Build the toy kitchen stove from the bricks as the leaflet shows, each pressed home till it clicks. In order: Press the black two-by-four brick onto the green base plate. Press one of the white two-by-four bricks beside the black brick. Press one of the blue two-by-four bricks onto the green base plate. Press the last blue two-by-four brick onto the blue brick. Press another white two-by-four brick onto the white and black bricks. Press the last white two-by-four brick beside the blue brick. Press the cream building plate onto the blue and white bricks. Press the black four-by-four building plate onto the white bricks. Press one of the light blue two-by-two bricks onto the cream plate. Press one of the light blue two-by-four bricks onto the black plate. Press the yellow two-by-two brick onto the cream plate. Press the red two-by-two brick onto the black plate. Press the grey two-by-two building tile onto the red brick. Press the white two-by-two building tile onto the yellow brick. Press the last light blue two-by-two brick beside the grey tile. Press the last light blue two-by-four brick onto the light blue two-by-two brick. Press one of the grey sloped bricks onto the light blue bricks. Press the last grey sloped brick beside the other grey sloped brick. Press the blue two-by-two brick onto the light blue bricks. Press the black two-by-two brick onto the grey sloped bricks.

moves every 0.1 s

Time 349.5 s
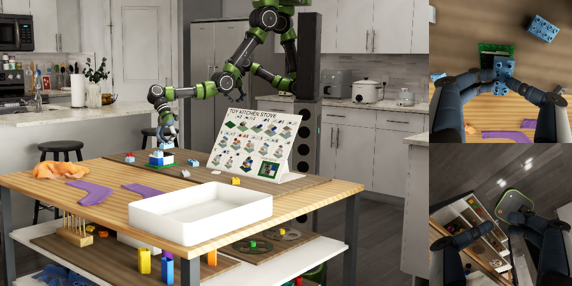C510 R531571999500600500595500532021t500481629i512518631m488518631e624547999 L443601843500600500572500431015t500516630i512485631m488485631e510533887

hold
L502499500
hold
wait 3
L501498502
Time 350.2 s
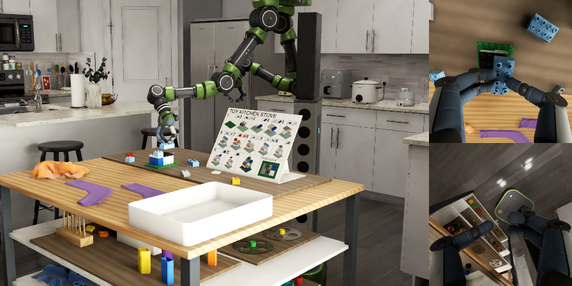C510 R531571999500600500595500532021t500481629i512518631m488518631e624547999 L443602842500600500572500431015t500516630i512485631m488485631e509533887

hold
hold
hold
L499502501498500499500
L498506501496499497500
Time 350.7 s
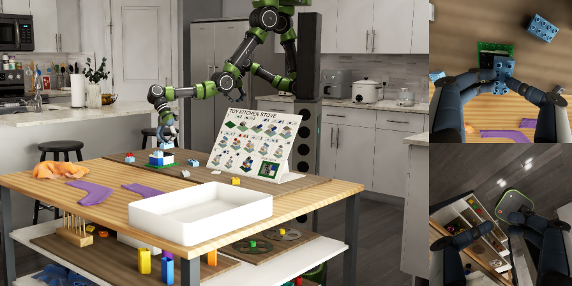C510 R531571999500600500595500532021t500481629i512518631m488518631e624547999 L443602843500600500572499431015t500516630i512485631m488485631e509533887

L497511501
L498513500
R501500501 L499513500
L501511500
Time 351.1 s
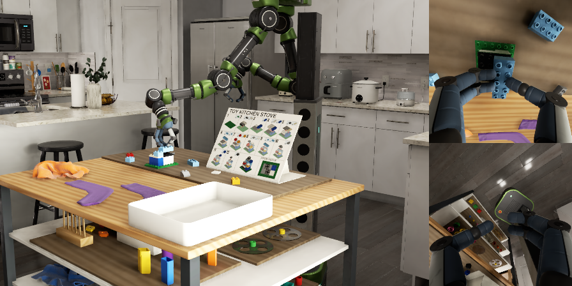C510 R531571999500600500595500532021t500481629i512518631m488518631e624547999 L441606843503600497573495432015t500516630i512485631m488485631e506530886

L501508500
L501506500
L501506501
L502508501
